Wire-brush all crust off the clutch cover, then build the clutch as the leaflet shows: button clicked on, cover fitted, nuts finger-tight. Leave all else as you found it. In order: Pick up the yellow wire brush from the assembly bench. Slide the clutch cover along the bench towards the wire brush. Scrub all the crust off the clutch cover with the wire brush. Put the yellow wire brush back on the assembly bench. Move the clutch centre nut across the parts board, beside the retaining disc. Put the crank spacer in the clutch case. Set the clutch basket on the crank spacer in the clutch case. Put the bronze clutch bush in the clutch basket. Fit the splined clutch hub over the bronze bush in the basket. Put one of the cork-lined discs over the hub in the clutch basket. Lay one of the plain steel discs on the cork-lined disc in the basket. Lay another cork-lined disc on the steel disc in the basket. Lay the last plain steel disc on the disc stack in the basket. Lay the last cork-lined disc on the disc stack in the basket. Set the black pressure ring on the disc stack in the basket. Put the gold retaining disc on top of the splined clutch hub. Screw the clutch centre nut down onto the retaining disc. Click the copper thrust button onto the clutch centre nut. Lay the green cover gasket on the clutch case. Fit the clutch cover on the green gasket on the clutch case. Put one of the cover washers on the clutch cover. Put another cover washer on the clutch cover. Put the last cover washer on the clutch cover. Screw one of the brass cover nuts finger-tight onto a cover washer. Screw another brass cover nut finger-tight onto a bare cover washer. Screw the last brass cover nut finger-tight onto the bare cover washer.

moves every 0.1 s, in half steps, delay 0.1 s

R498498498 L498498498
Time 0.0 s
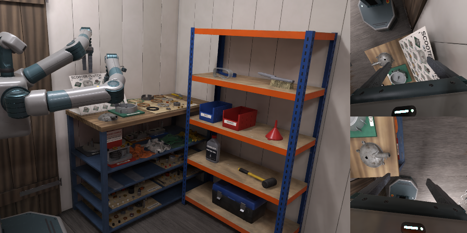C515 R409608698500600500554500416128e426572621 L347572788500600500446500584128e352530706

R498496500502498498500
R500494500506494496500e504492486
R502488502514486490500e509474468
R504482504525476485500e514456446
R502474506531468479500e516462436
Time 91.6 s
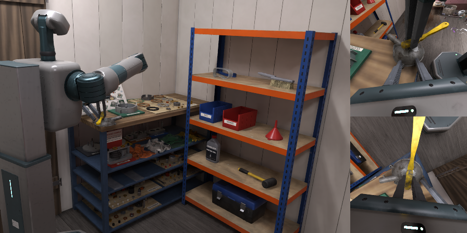C515 R389634718506598518401508493021e451540661 L378642727569567471462499408047e260563715

R517522420502500506500
R511512468500500508500
R505500526500500508500
R504490568
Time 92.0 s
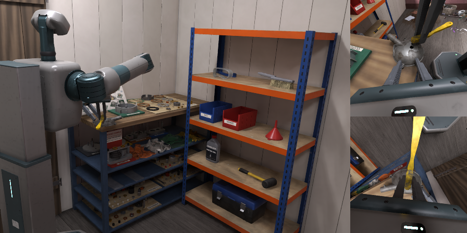C515 R391636708502598522400504493021e460540658 L378642727568567471462499408047e260563715

R504490574502500506500
R507500526504498508500e510506496
R511512468504498508500e537502483
R514524428504500508500
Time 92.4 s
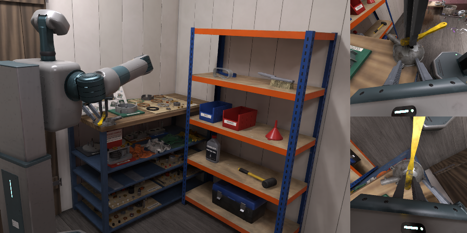C515 R391634718498598521400500493021e459542658 L378642727569567471462499408047e260563715

R513526420502500506500
R507514468
R501500522498498502500
R501488538498496502500
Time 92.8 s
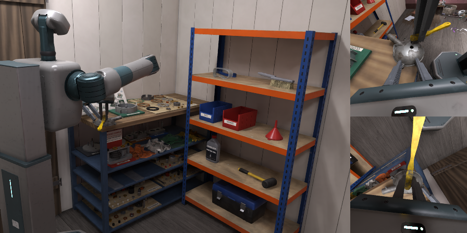C515 R393637707494597524400496493021e467541654 L378642727568567471462499408047e260563715

R503486526500490500500
R508488512504480498500
R510490508508468496500
R512494508510462496500
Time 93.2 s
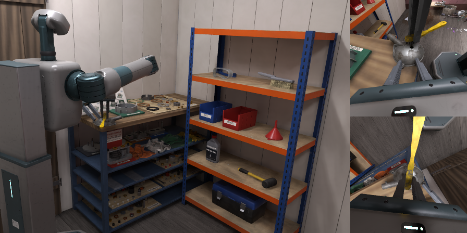C515 R394635713493597523401496487021e466542655 L378642727569567471462499408047e260563715

R512498508510462496500
R508504508506472498500
R502508510502484500500
R491500530
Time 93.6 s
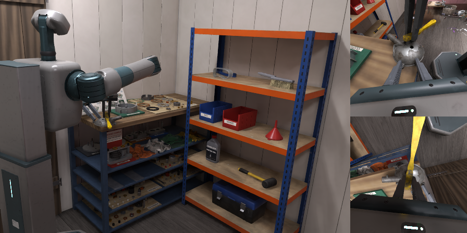C515 R395634715490596527406500465021e470542653 L378642727568567471462499408047e260563715

R485492546502498500500e467502519
R495500520
R513512480
R519518467
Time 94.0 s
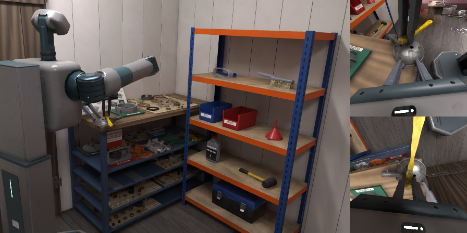C515 R394633720489596526407500462021e467542655 L378642727568567471462499408047e260563715

hold
hold
hold
R513516472
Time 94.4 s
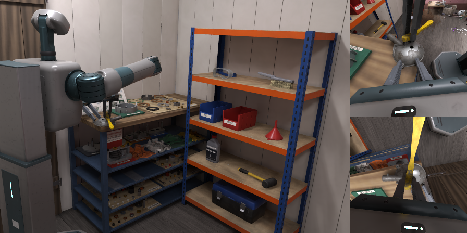C515 R396634716488595528407500462021e470542652 L378642727568567471462499408047e260563715

R521522457
R515514480
R499498526
R484486564
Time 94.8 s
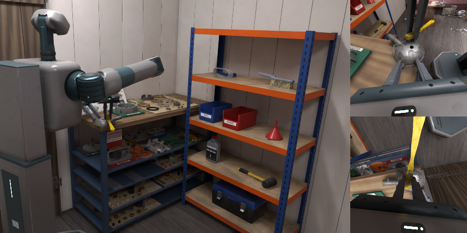C515 R398636711488595528407500462021e474543650 L378642727568567471462499408047e260563715

R480484567498500500500
R495498528500500502500
R517514479502502504500
R532526443502502504500e547504472
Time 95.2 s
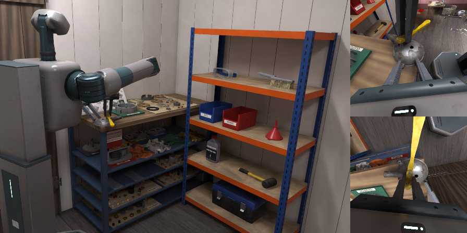C515 R396633721488596525408499462021e468543654 L378642727569567471462499408047e260563715

R534528435
R517516477496500502500
R495498528496500502500
R484486564496500502500
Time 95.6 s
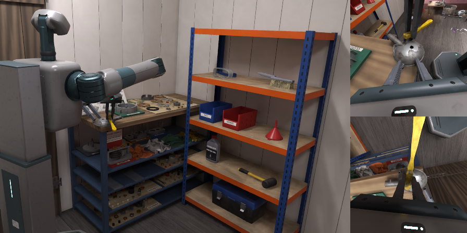C515 R401636712486595527407497462021e476543649 L378642727568567471462499408047e260563715

R480486567
R497498528500502504500
R517514479
R532526443502502504500
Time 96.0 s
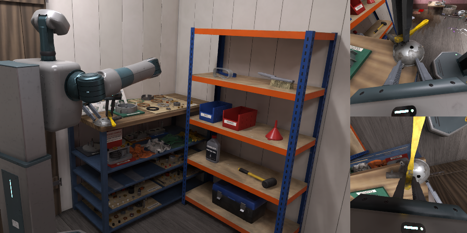C515 R398634722485596523408495462021e470545653 L378642727569567471462499408047e260563715

R532528435
R515516476498500502500
R495500528496500502500
R480488563
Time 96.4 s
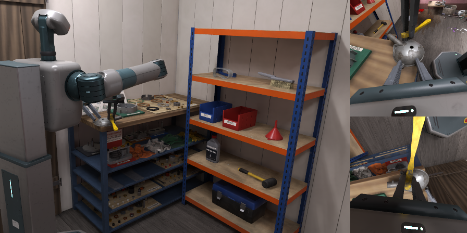C515 R403637713483595525408493462021e478546648 L378642727568567471462499408047e260563715

R476486567
R491500526e482498511
R509514476
R524526439
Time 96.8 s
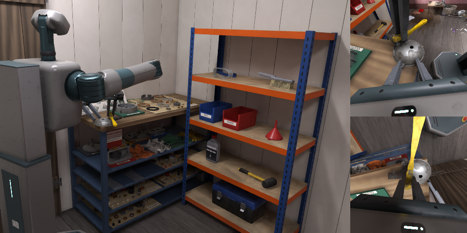C515 R400634723483596522408492462021e472546652 L378642727569567471462499408047e260563715

R524530431
R509516472
R491500520
R485490534496500498500
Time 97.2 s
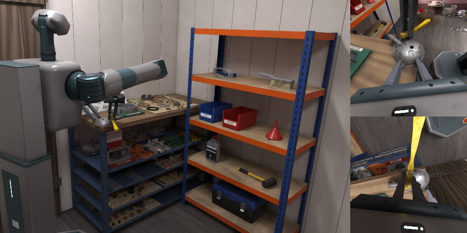C515 R404637714482595524408492463021e479546648 L378642727568567471462499408047e260563715

R487486526496500496500
R485488520490500490500
R481486521483500483500
R475488527477500479500
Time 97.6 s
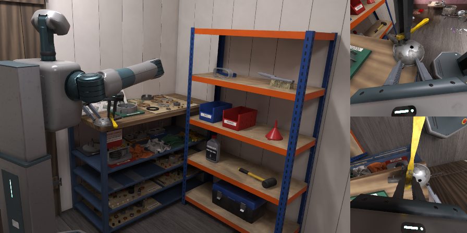C515 R401635719485597520408493462021e473545651 L378642727569567471462499408047e260563715

R473492527477500479500
R479500517484500485500
R488506512492500492500
R491506526
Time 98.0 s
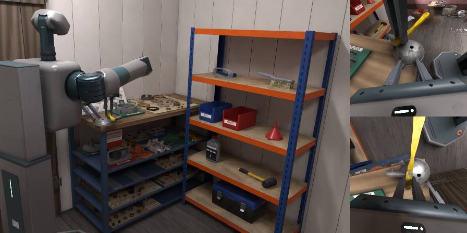C515 R396634724496600507407499463021e456544660 L378642727569567471462499408047e260563715

R487504538
R494504514
R509508474
R522510445
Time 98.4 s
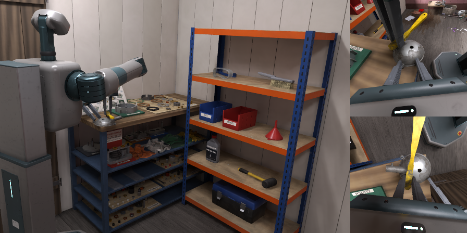C515 R395634728498600505407500463021e450546662 L378642727568567471462499408047e260563715

R528510439
R513508476
R497504522
R484502556
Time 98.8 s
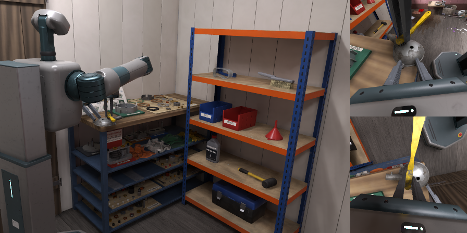C515 R398634720497600507407500463021e458543659 L378642727568567471462499408047e260563715

R482502559
R497504522
R517508477
R532510447
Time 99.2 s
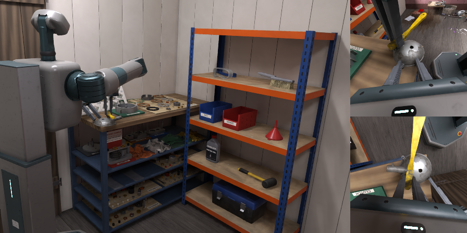C515 R395634728498600504407500463021e450546662 L378642727569567471462499408047e260563715

R534510441
R517508479
R497504522
R484502556
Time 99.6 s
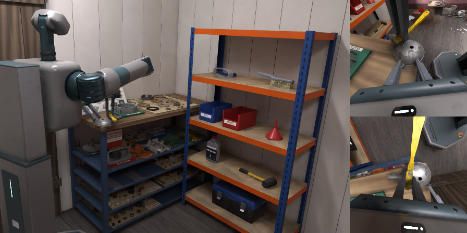C515 R400634721497600507407500463021e459544658 L378642727568567471462499408047e260563715

R482502559
R497504522
R517508479e522492491
R532510447
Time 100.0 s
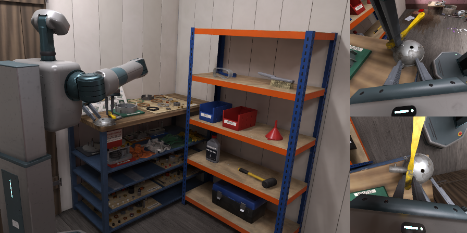C515 R397634729498600504407500463021e451547662 L378642727569567471462499408047e260563715

R534510439
R519508477
R501504520
R493504532
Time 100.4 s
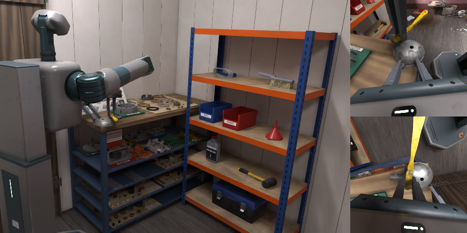C515 R402634722497600507407500462021e460543658 L378642727568567471462499408047e260564715

hold
hold
hold
R497506526
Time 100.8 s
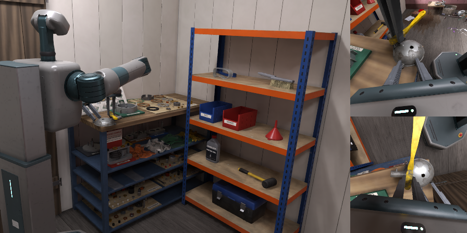C515 R400634726498600505407500463021e456545660 L378642727569567471462499408047e260564715

R493504542
R499506520
R513508478
R526510445
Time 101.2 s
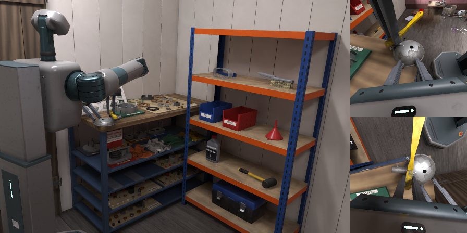C515 R399633730498600504407500463021e452546662 L378642727569567471462499408047e260563715

R530512439
R513510474
R495506516
R489506530
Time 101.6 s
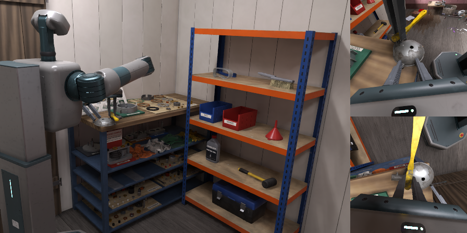C515 R403634722497600507407500463021e460543658 L378642727568567471462499408047e260564715

hold
hold
hold
R504494500 L500504494
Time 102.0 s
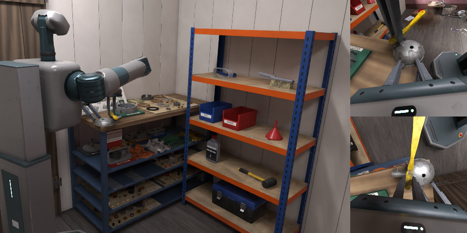C515 R401634726498600505407500463021e456545660 L378642727569567471462499408047e260564715

R504482498500498502500 L502492492504498504511
R506476494502492510500 L514484486504486508500
R506476488503488520500 L527476479504472512500
R511484484505484526500 L533472473504468512500e526430513
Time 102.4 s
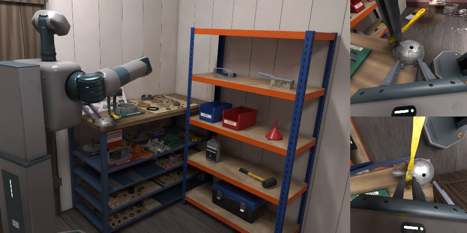C515 R401632726496600505408498461021e458544659 L378642727568569473465499407058e260562715

R511494482505484528500 L535476475504468510500e539422517
R508500486503482528500 L531484481504468510500e545422517
R506504486503482528500 L525490483504470510500e548434516
R508502488503482528500 L523492481502474508500e542460513
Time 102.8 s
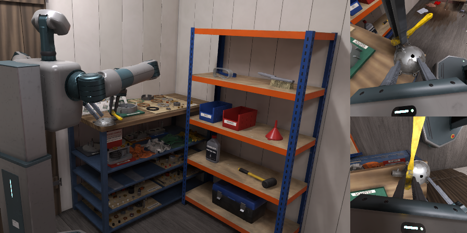C515 R403630724479597507414485452021e470548654 L384638723567574489484499401058e265548717

R509500484505482530500 L517502485502480506500e528490511
R511500482505480534500 L510516488e520514511
R513498480505478536500 L504524494e510526508
R515498482505476538500 L502524498e506528506
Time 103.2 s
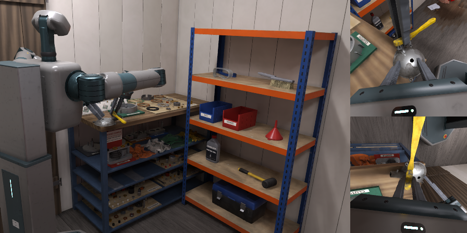C515 R405631722460592505425470441021e479557648 L387638721564577498497500400058e270544719

R513500484503480530500 L500526498e502530504
R508500490503488520500
R504500496502494510500
hold
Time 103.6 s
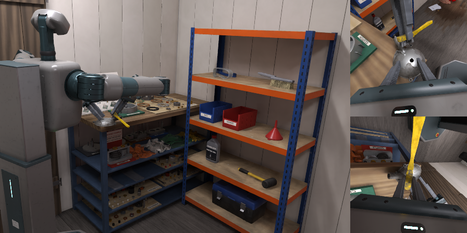C515 R407630719443582501439459432021e484568643 L387638721566576499498501400058e269547719

hold
R500500500
R494510500
R484524499
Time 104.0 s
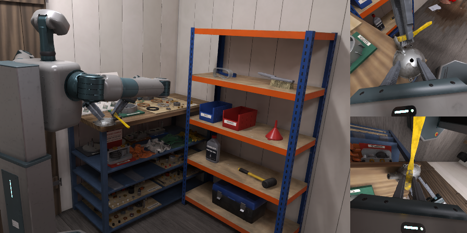C515 R407630719441581501441458431021e485569643 L387638721566575499498501400058e269548719

R478530499
R480528499
R476512513
R467490535
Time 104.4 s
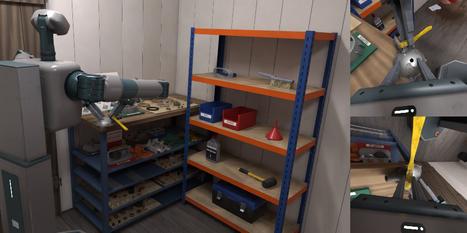C515 R403635719441581501441458431021e483571644 L387638721566575499498501400058e269548719

R475490527
R502510492
R529530457
R546542435
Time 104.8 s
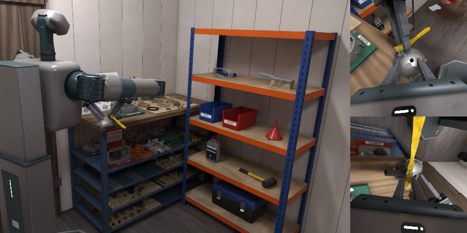C515 R400634722442581501441458431021e479571647 L387638721566575499498501400058e269548719

R527528459
R494504504
R463482543
R448470560
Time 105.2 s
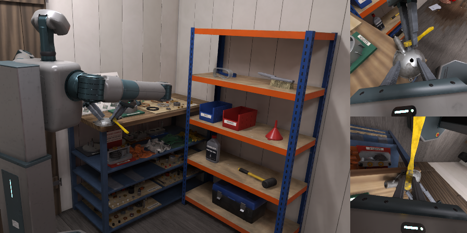C515 R405637716441581502441458431021e486573641 L387638721565576499498501400058e268548719

R467484537
R500508494
R531530457e543514465
R546542437e558518450
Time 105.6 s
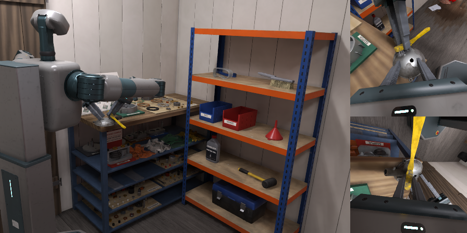C515 R400634722442582500441458431021e479571647 L387638721566575499498501400058e269548719

R527528459
R494504504
R463482541
R448470562
